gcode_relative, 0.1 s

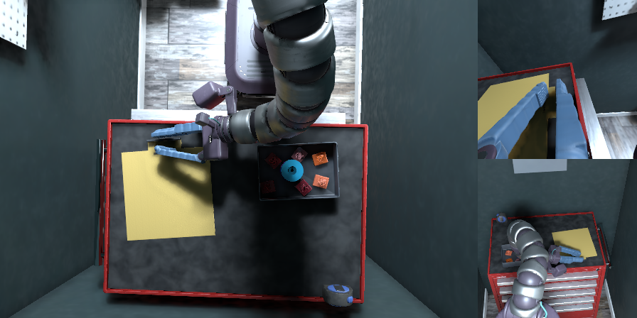R 526 -305 34, 10 -94 -34, -100 -9 -5, 22. Camera 584 -50 1039, -1 -5 -100, -2 100 -5

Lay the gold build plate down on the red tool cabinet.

G91 G1 X-1.3 Y5.2 Z17.0 A2.2 B0.0 C-0.3 S62.1
